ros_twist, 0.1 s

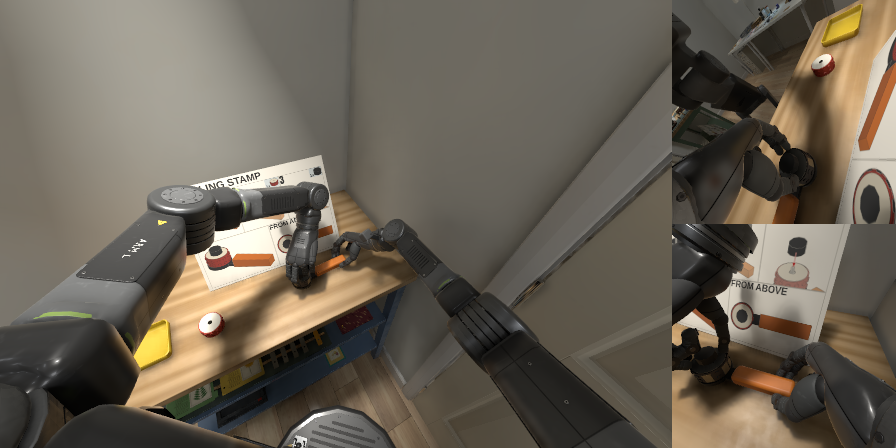R 535 110 19, -37 43 -83, 76 65 0, 23, tips 15 28 124, 23 66 125, 6 66 125, -11 43 56, -22 42 50. L 447 207 54, 0 -1 -100, 100 -4 0, 37, tips 15 -20 125, 23 -73 126, 7 -73 126, -10 -41 66, -21 -39 59. Base. Camera 73 18 660, 68 15 -71, 22 -98 0

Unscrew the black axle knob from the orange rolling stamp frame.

right_twist: {linear: {x: -0.001, y: 0.005, z: 0.000}, angular: {x: 0.00, y: 0.00, z: 0.00}}
right_gripper: {position: 0.008}
right_thumb: {thumb_x: -0.005, thumb_y: -0.011, thumb_z: 0.005}
right_index: {index_x: 0.000, index_y: 0.000, index_z: 0.000}
right_middle: {middle_x: -0.009, middle_y: 0.011, middle_z: 0.006}
right_ring: {ring_x: 0.000, ring_y: 0.000, ring_z: 0.000}
right_little: {little_x: 0.000, little_y: 0.000, little_z: 0.000}
left_twist: {linear: {x: 0.000, y: 0.005, z: -0.001}, angular: {x: 0.00, y: 0.00, z: 0.00}}
left_gripper: {position: 0.037}
left_thumb: {thumb_x: 0.000, thumb_y: 0.000, thumb_z: 0.000}
left_index: {index_x: 0.000, index_y: 0.000, index_z: 0.000}
left_middle: {middle_x: 0.000, middle_y: 0.000, middle_z: 0.000}
left_ring: {ring_x: 0.000, ring_y: 0.000, ring_z: 0.000}
left_little: {little_x: 0.000, little_y: 0.000, little_z: 0.000}
cmd_vel: {linear: {x: 0.000, y: 0.000}, angular: {z: 0.00}}
